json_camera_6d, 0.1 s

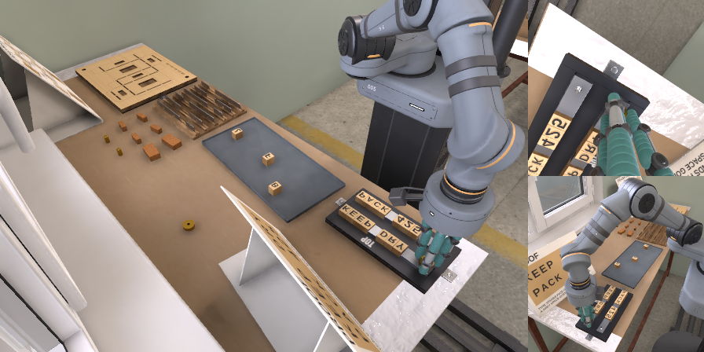R 317 163 736, 3 71 70, 45 61 -65, 24. Base. Camera 1474, -3 -73 -69
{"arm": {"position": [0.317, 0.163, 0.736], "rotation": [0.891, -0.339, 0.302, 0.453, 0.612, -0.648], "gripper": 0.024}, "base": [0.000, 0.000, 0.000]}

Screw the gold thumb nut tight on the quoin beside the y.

{"arm": {"position": [0.317, 0.162, 0.736], "rotation": [0.999, -0.024, -0.025, -0.001, 0.700, -0.714], "gripper": 0.016}, "base": [0.000, 0.000, 0.000]}
